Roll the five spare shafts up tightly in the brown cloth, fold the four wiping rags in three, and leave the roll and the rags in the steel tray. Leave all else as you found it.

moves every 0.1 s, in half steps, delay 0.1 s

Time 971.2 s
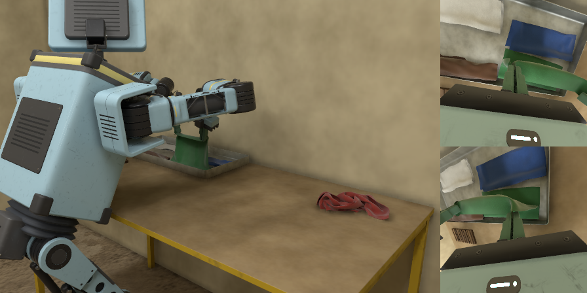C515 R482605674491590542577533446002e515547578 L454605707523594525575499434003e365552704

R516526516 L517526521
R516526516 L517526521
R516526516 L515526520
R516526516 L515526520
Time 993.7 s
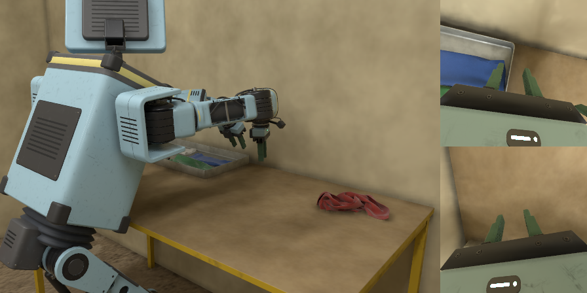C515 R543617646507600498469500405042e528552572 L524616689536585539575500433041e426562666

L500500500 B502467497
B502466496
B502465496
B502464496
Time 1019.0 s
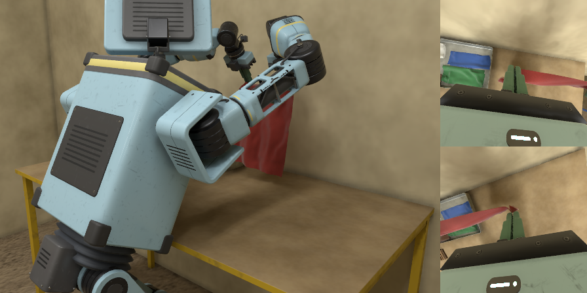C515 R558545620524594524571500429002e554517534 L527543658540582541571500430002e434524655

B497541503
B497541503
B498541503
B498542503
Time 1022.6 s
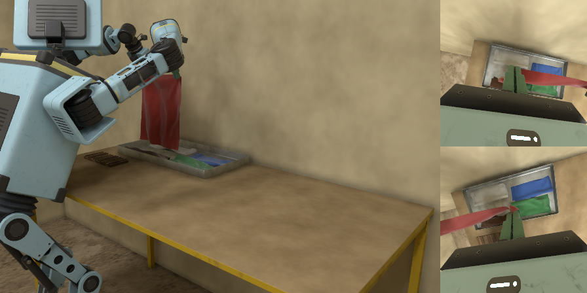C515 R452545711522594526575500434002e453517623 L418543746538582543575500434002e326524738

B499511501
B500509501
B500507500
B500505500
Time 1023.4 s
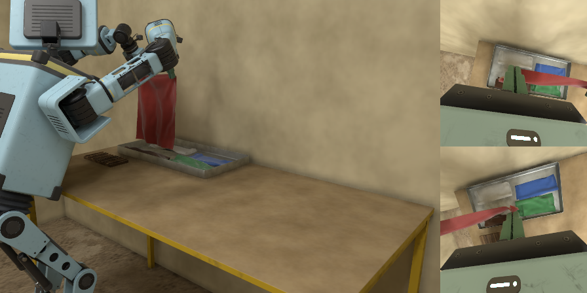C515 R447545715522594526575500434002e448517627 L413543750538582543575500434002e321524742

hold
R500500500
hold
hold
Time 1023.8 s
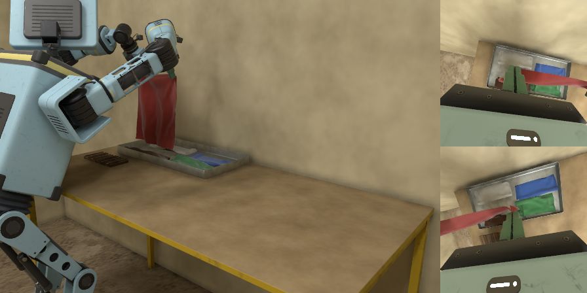C515 R447545715522594526575500434002e448517627 L413543750538582543575500434002e321524742

hold
hold
R500500500 L500500500
hold
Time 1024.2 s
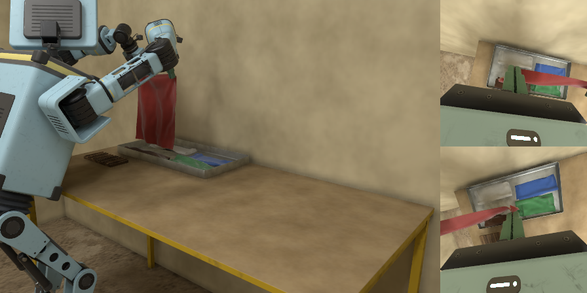C515 R447545715522594526575500434002e448517627 L413543750538582543575500434002e321524742

hold
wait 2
R498506500 L496504501
R494512501 L494512501
R490520503 L489522504
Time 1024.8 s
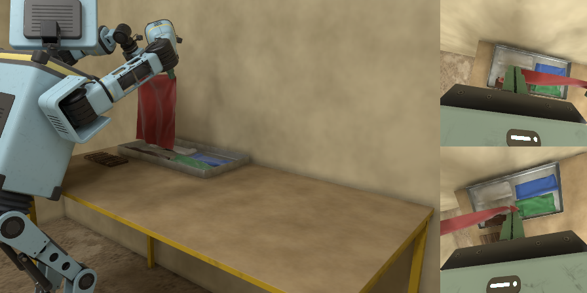C515 R446545715522594526575500434002e448517627 L412544750538582543575500434002e321524742

R485528504 L483530504
R479536503 L479538505
R477542505 L477542507
R477542505500498500500 L477544507
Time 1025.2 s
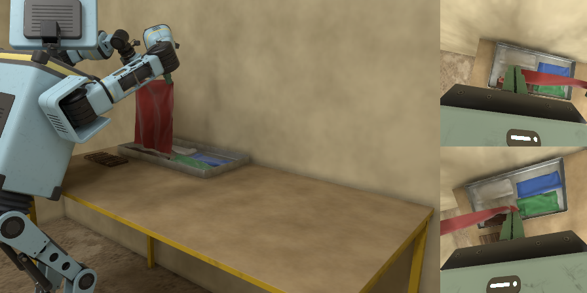C515 R443552715523594526575500434002e449519628 L409551751538582543575500434002e317528745

R479542505 L479542505
R485538506e501508506 L485538506
R493534509 L491534509
R499524510 L499528510
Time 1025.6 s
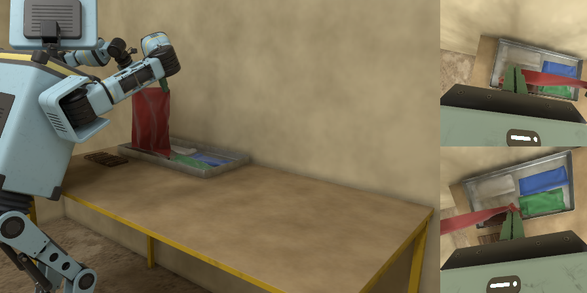C515 R439561717522594526576500435002e450522629 L405559752538582543575500434002e312533748

R506524511 L506524511
R512518512 L510518514
R512516514 L512516514502498500500
R512512514 L514514516
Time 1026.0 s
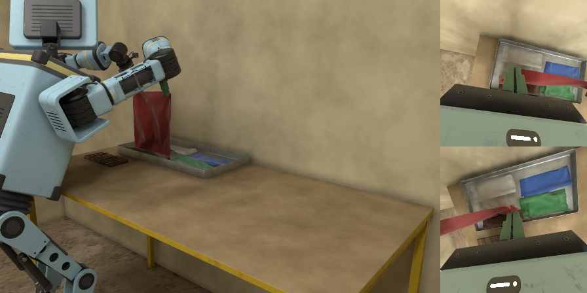C515 R440565719522594526576500435002e450525631 L406564755538582543575500434002e312536749

R514512516 L514512516
R516512516 L514512518
R516514516 L514512518
R514514516 L514514516500500500500e504502499
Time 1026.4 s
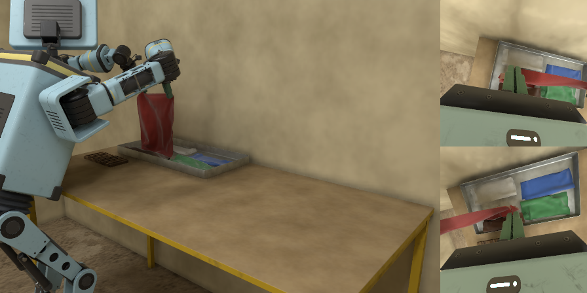C515 R443568723522594526576500435002e450527633 L409567758537582544576500435002e315537748

R514516514 L512516514
R514518514 L512518516
R512522514 L512522514
R512518512 L510518514
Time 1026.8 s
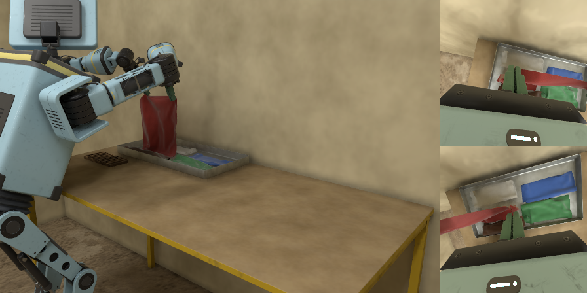C515 R446572726522594526576501435002e449529636 L412570761537582543576500435002e316538748

R511516510 L506514511
R507510507 L505510507
R503506505 L503508505
hold
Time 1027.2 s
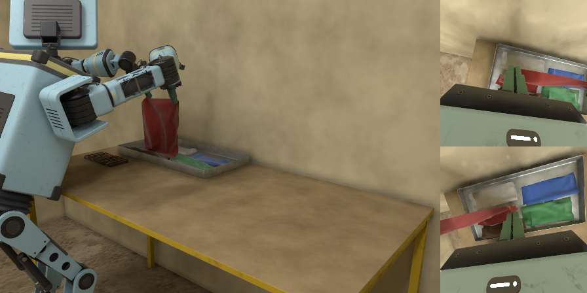C515 R448575728522594526576501435002e449532637 L414573763538582543576500435002e318540748

R500502500498500500500
hold
hold
hold
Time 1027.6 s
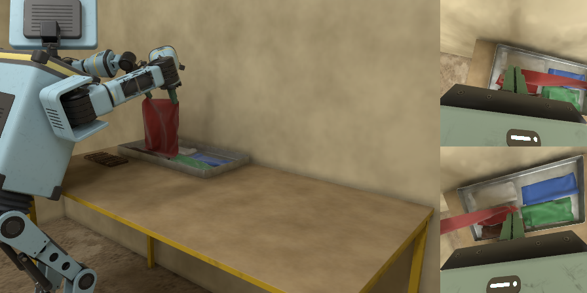C515 R448575728522594526576500435002e448532638 L414574763538582543576500435002e318541748

hold
hold
hold
hold
R504504503502500498500 L501504504
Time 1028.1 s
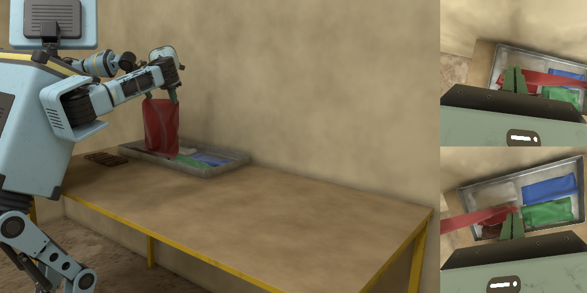C515 R448575728522594526576500435002e448532638 L414574763538582543576500435002e318541748

R505508505 L505510507
R509516509503500496500 L508518511502500498500
R512522514505500497500 L512522514505500497500
R516526516505500495500 L514526516
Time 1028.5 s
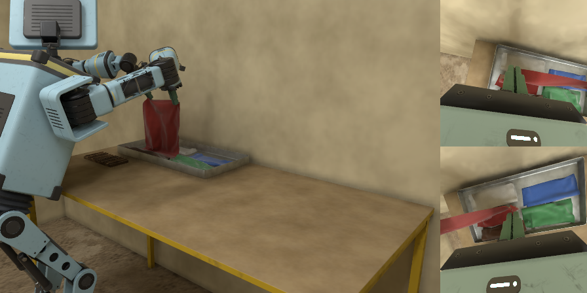C515 R449577729523593527576500435002e448533638 L415575765538581544576500435002e318542748

R516526516505500495500e500510502 L514528518504500499500
R516528516507500495500e499506506 L514528518505500497500
R516528516507500495500e501512504 L514528518505498497500
R516526516505500495500 L515526518503498496500
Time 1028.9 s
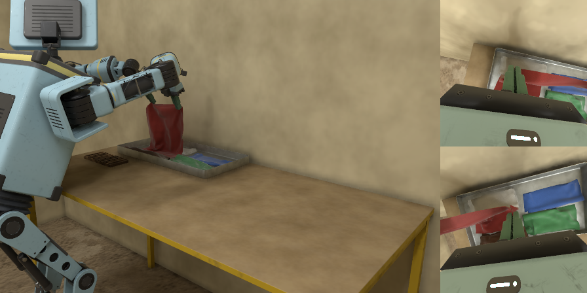C515 R452583733526591531576500435002e448535639 L418581768540579546575500434002e320546748

R514528514505500495500 L514530516505500497500
R505532505 L503534507
R493538491 L491538491500500500500
R474548470498500502500 L474544472498500502500
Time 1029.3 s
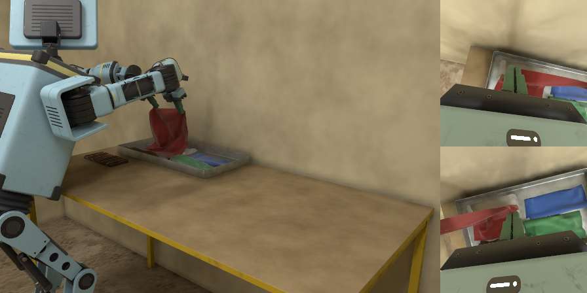C515 R455589736529589534576500435002e449539640 L421588771541577548576500435002e321549748

R461554452495500505500 L460554454495500505500e468516511
R452562444491500507500e522512475 L452564444493500507500e472518510
R450568442491500509500e517514480 L450566442491500509500e475520508
R450572442491500509500 L450572444491500509500e477524507
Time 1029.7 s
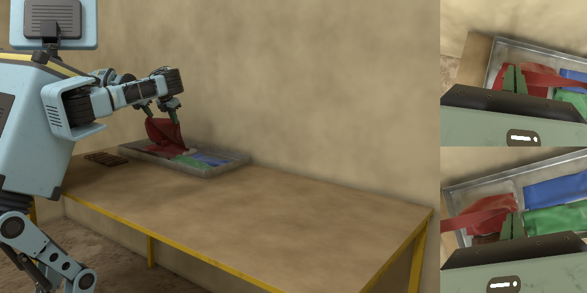C515 R447600727527591531576500435002e453542635 L413599762539580545576500434002e316553750

R452574444489500508500 L453574447488498510500
R459574451489500508500 L459576451488498510500
R465570461488500510500 L466572459491500509500
R476558472491500509500 L476558472493500507500
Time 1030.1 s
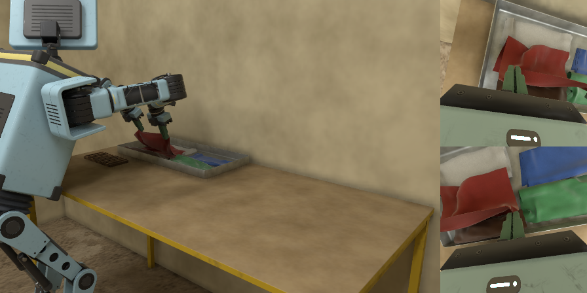C515 R437616716522594525576500435002e456547632 L403615751534586539576500435002e312559751

R486540484493500505500 L486538486495500505500
R495520493 L495520493
L498508498
hold
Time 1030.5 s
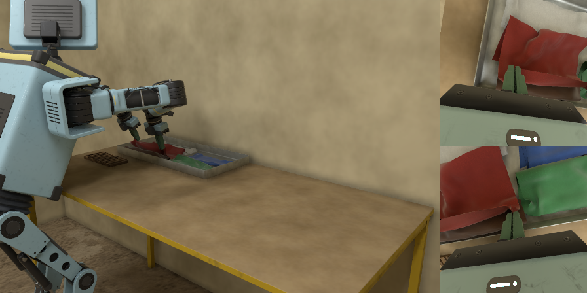C515 R434625712517596520576500435002e456552633 L400624747531588536576500435002e311563751

hold
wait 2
R497498495500500502500 L498498498498500500500
R495496493498500502500 L495496495
R492492489498500502500 L491494493498500502500
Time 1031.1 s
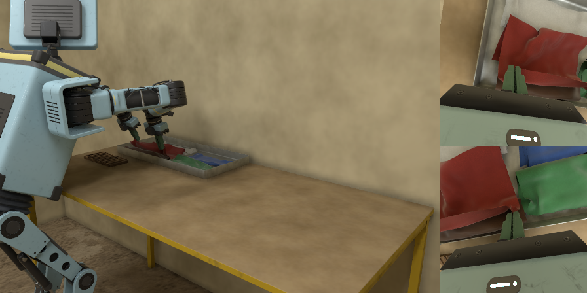C515 R433625711516597520576500435002e457552632 L400624747531588535576500435002e311563751

R488488486498500502500 L489492490
R486488484498502502500 L490490488
R486488484498500502500e500486498 L490490486500500502500
R486488484497500504500 L490490486497500504500
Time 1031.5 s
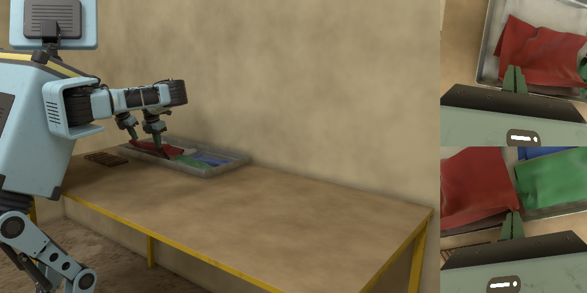C515 R431623708515597518575500434002e457551631 L397622744530589535576500435002e309563752

R486488484495500503500 L490490488
R490492486 L491492491
R493494491 L495494495
L498498498
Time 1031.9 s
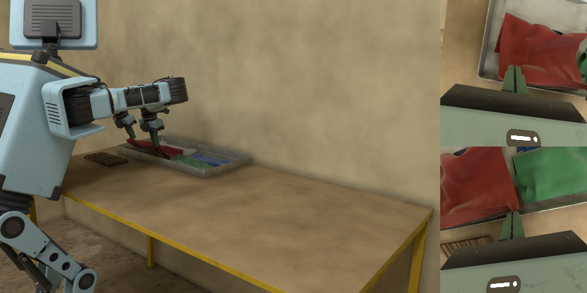C515 R428620705514598516576500435002e458549630 L395620742529590534576500435002e309561752

hold
R500500500
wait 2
R502502502 L500502502
R505504507 L503504505
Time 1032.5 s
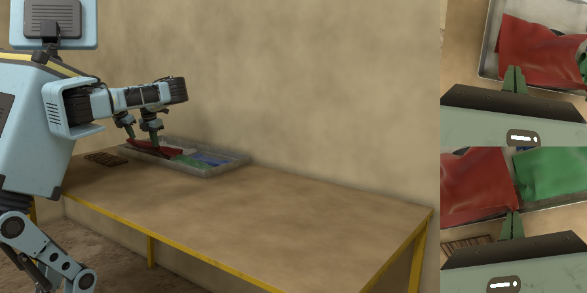C515 R428620705514598516576500435002e458549630 L395620742529590534576500435002e309561752

R510508512502500498500 L507506509
R514510516 L510506514502500498500
R514512516502500498500 L510508514
R514510518503500496500 L510510514502500498500
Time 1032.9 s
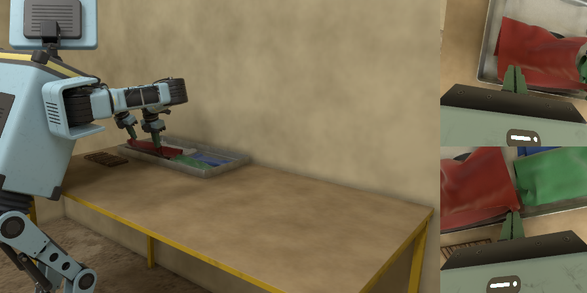C515 R430622708515597517576500435002e457550631 L397621744530589534576500435002e309562752

R515510520505500497500 L512510516
R515510520 L512508516502500498500
R515510518502500498500 L514508518
R515508520 L514508518
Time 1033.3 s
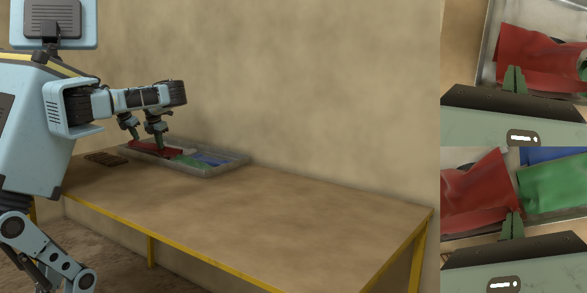C515 R433624712516597519576500435002e456552633 L400623747530588535575500434002e310563752

R515508520 L515506520
R515506520 L515504520
R517506523502500498500 L517506521502500498500
R519508523 L517508523
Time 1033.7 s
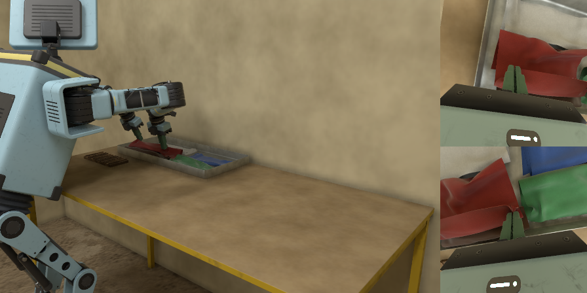C515 R436626716517597520576500435002e455554635 L403625751530588535576500434002e312564751

R519510523503500496500e490502513 L517510523e510498497
R517510523503500496500 L517510523502498498500
R519508523505500497500 L519510525
R517510523 L517510523502500498500
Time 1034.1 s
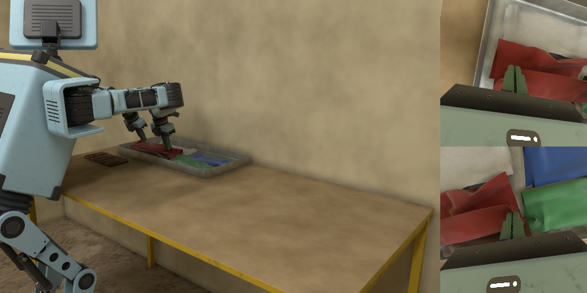C515 R440628721519596521576500435002e453555638 L407627756531587537576500435002e315564750

R517510523503500496500 L517510521503500496500
R515510520503500496500 L515510520
R514510518 L514510518502500498500
R514512516502500498500 L512510516
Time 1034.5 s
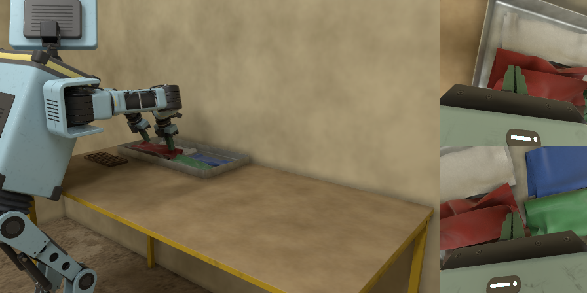C515 R444630726521595523576500435002e451557640 L411629761533587538576500435002e317566749

R512512516 L510512516
R512510516502500498500 L512510516502500498500
R512510516 L512510516
R512512514502500498500 L510512516502500498500
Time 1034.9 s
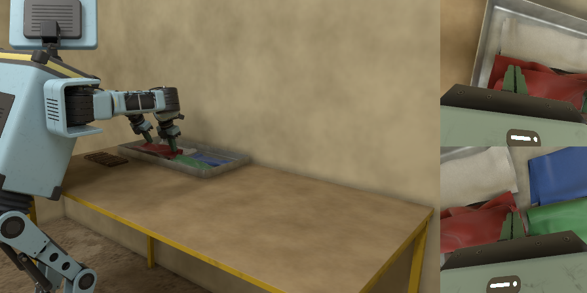C515 R446632730521595524576500435002e449560642 L413631764534586539576500435002e319568748

R512510514 L510512516
R510508514502500498500 L510510514
R508506511 L509506509
R505506507 L505504507502500498500
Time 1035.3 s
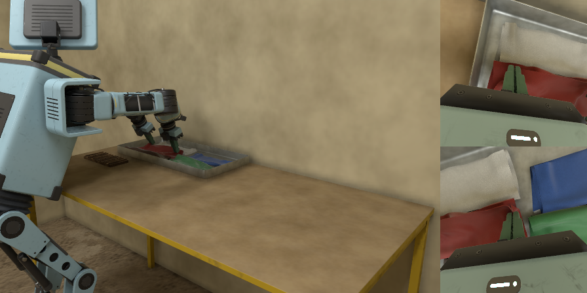C515 R448634733522594526576500435002e447562644 L415633767534585540576500435002e321569747

hold
hold
hold
R502500500 L500502500
R502502500 L500506500498500502500
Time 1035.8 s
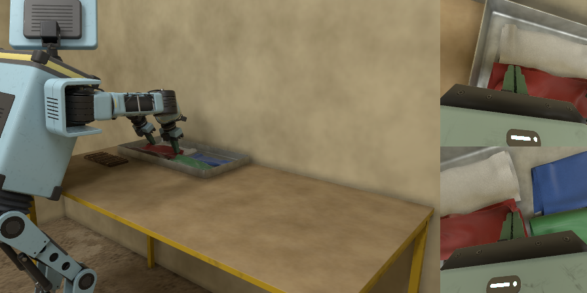C515 R449635733522594526576500435002e447563645 L416634768535585540576500435002e322570747

R500506502 L500510500
R500508502 L500512500498500502500
R500508502 L500514500498500502500
R500508502 L500514500
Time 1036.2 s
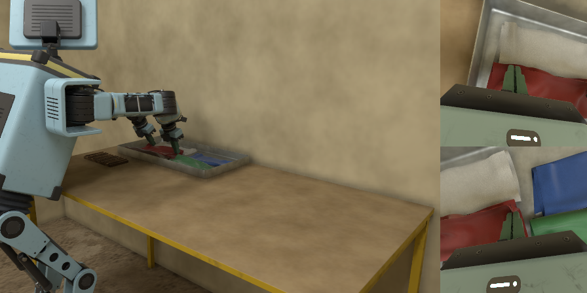C515 R449636733522594526576500434002e446563645 L416636768534586539576500434002e322571747

R500506502 L500512500498498502500
R500504500 L500508500
R500502500 L500504500500500502500
hold
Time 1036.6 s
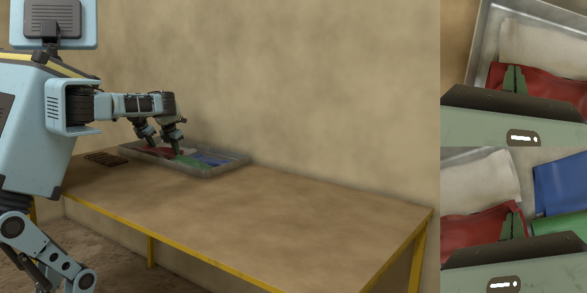C515 R449637734522594526576500435002e446564645 L416638768533586538576500435002e323572746

hold
hold
R500500500500500500510 L500504500500500500510
R500500500500500500505 L498504502500500500504
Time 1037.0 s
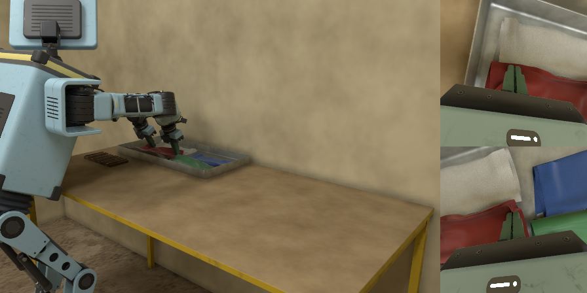C515 R449637734522594526576500434005e446564645 L416638768533586538576500435005e323572746

R502500500 L498502502500500500496
R502500500 L498502502
R502500498500500500508 L497502504498500500508
L495502503
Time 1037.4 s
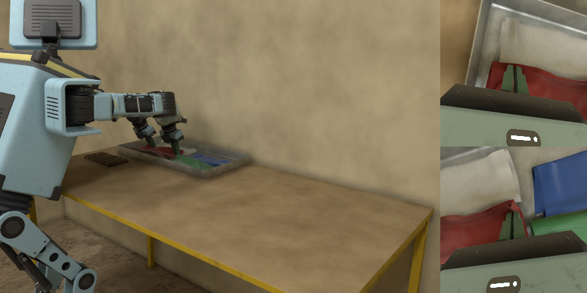C515 R449637734522594526576500434004e446564645 L416638768533586538576500435011e323572746

R502500498500500500503 L495502503500500502505
L495502505
R502500498 L495502505500500500506
R502500498 L493502505
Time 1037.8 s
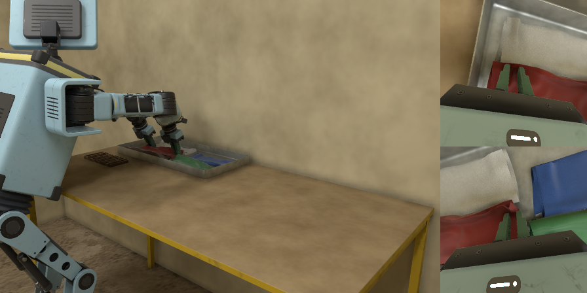C515 R450637733522594526576500434014e446564645 L415638769533587538576500435023e322572747

R502500498500500500505 L495502505500500500506
R502500498 L495502505
R503500496 L495502503500500500505
L495502503
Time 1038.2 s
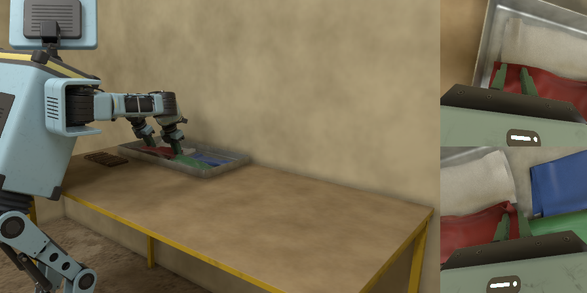C515 R450637733522594526576500435019e447564644 L414638770533587538576500435034e321572747

R502500498500500500503 L495502503500500500503
L495502503
L497502504
hold
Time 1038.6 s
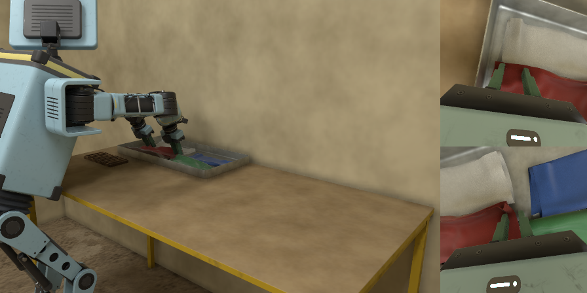C515 R450637732522594526576500435022e447564644 L413638771533586538576500435037e320571747

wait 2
R500496500 L500498502
R500492500 L498494500
R498486500e502484500 L498486500
R498482498 L500480500
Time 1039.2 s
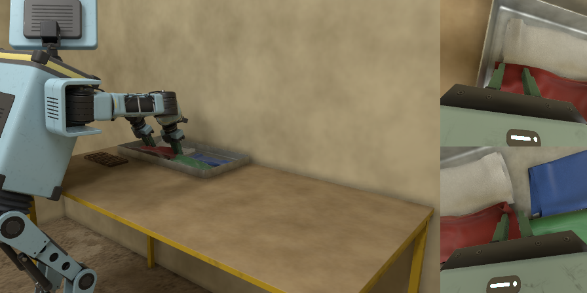C515 R450636732522594526576500435022e447564644 L413637771533587538576500435037e320571748

R498478498 L500478498
R498476498500500500504 L501476496
R499470496 L501468494498500502500e497476504
R497462493500500500507 L499460492495500503503
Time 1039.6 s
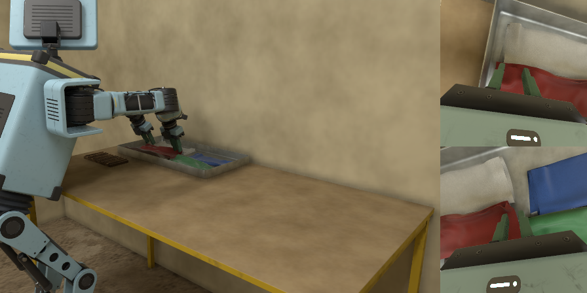C515 R450632732522594526576500435026e448560643 L412633770533587538576500435037e319569748

R497452492 L496450485495500505500
R496446487500500500506 L495444481493500505500
R496444487 L497442481493500505500
R496446487500500500504 L496444483493500507500
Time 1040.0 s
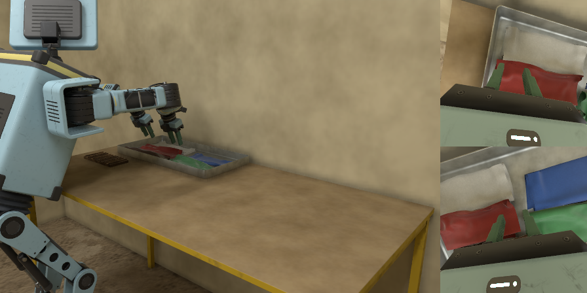C515 R449622730523594526576500435039e451555641 L412622768530589535576500435040e319563749

R497456490e505470491 L498454486493500505500
R499468494 L497466490495500503503
R498484498 L499482496
hold
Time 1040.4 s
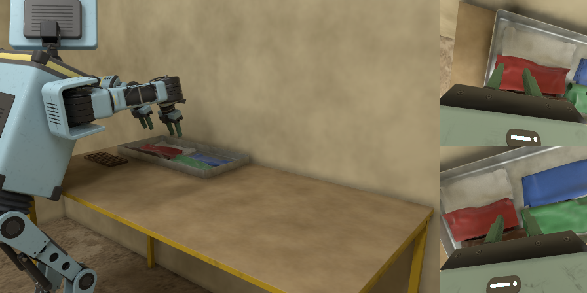C515 R449612728523594527576500435043e452549638 L411612765527591531576500435040e319558749

R500500500
hold
hold
hold
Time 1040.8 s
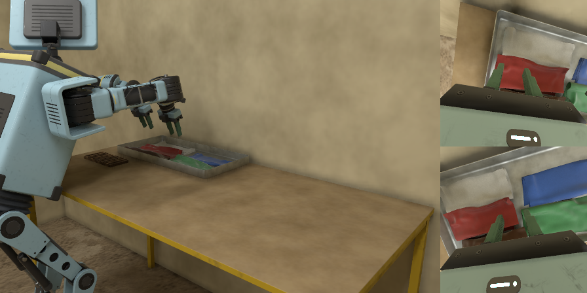C515 R449612728523594526576500435043e452548638 L411612764527591531576500435043e319557749

hold
R499494496500500500503 L497496495
R496488489502500498511 L493488491502500498511
R493476481505500495500 L488474486505500497500
R490466474507500493523 L483466481505500495512
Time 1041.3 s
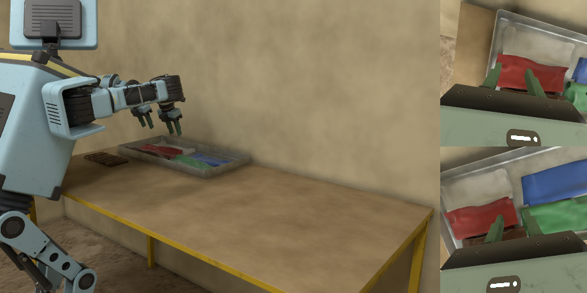C515 R448611727523594527576500435043e453547637 L410611764527591532576500435054e318557750

R487456468509500493500 L479456475507500493500
R485450463511500492527 L476452470509500493510e469472508
R484450459511500492500 L474450468509500493500e471470506
R484456457509500491508 L472456468507500493509e469474506
